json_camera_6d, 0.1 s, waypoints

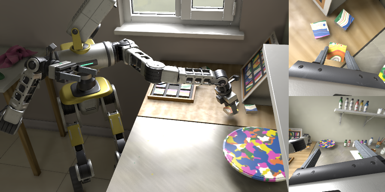R -214 -76 1109, 94 21 -27, -32 26 -91, 110. L 418 58 1470, 41 66 63, 39 50 -77, 53. Base. Camera 946, -6 -83 -56
{"right": {"position": [-0.214, -0.076, 1.109], "rotation": [0.117, -0.943, -0.311, -0.322, 0.260, -0.910], "gripper": 0.110}, "left": {"position": [0.418, 0.058, 1.470], "rotation": [0.825, -0.563, 0.053, 0.392, 0.501, -0.771], "gripper": 0.053}, "base": [0.000, 0.000, 0.000]}

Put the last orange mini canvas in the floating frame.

{"right": {"position": [-0.215, -0.077, 1.109], "rotation": [0.116, -0.943, -0.311, -0.322, 0.260, -0.910], "gripper": 0.110}, "left": {"position": [0.410, 0.045, 1.475], "rotation": [0.819, -0.569, 0.068, 0.408, 0.495, -0.768], "gripper": 0.050}, "base": [0.000, 0.000, 0.000]}
